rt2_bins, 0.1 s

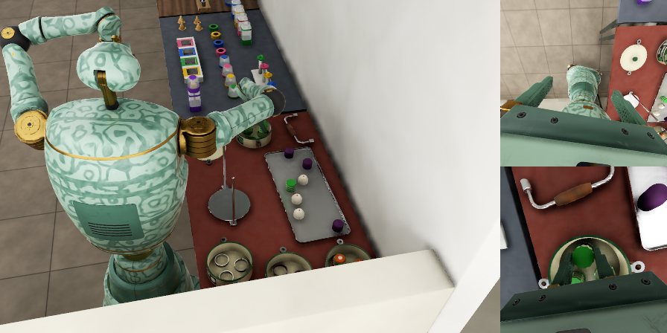R 558 -426 837, 9 -33 -94, -97 -25 0, 37. L 403 86 1166, 0 0 -100, 0 -100 0, 110. Base. Camera -970 -428 2134, 70 2 -71, 5 -100 2

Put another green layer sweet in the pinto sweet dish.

0 128 128 126 128 128 128 173 128 128 128 128 128 128 0 128 128 128
